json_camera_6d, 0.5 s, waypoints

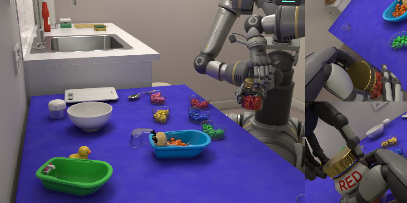R 340 -17 1152, -12 54 -83, -99 -8 9, 65, tips 12 2 104, 17 85 105, 3 75 105, -11 77 103, -23 76 91. L 342 -66 1144, -1 94 35, -1 -35 94, 53, tips 12 -8 104, 17 -74 105, 3 -73 105, -10 -67 102, -23 -69 92. Camera 473, 1 -94 -33
{"right": {"position": [0.340, -0.017, 1.152], "rotation": [0.017, -0.837, -0.547, -0.993, -0.079, 0.090], "gripper": 0.065, "thumb": [0.012, 0.002, 0.104], "index": [0.017, 0.085, 0.105], "middle": [0.003, 0.075, 0.105], "ring": [-0.011, 0.077, 0.103], "little": [-0.023, 0.076, 0.091]}, "left": {"position": [0.342, -0.066, 1.144], "rotation": [-1.000, -0.001, -0.012, -0.011, -0.347, 0.938], "gripper": 0.053, "thumb": [0.012, -0.008, 0.104], "index": [0.017, -0.074, 0.105], "middle": [0.003, -0.073, 0.105], "ring": [-0.010, -0.067, 0.102], "little": [-0.023, -0.069, 0.092]}}

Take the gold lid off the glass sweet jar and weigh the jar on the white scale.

{"right": {"position": [0.341, -0.018, 1.153], "rotation": [0.019, -0.837, -0.547, -0.993, -0.082, 0.090], "gripper": 0.050, "thumb": [0.013, 0.036, 0.099], "index": [0.017, 0.074, 0.108], "middle": [0.003, 0.063, 0.104], "ring": [-0.010, 0.072, 0.103], "little": [-0.023, 0.074, 0.092]}, "left": {"position": [0.338, -0.066, 1.142], "rotation": [-0.459, 0.291, -0.840, -0.888, -0.165, 0.428], "gripper": 0.038, "thumb": [0.017, -0.041, 0.096], "index": [0.017, -0.054, 0.103], "middle": [0.004, -0.060, 0.103], "ring": [-0.010, -0.062, 0.101], "little": [-0.023, -0.070, 0.092]}}
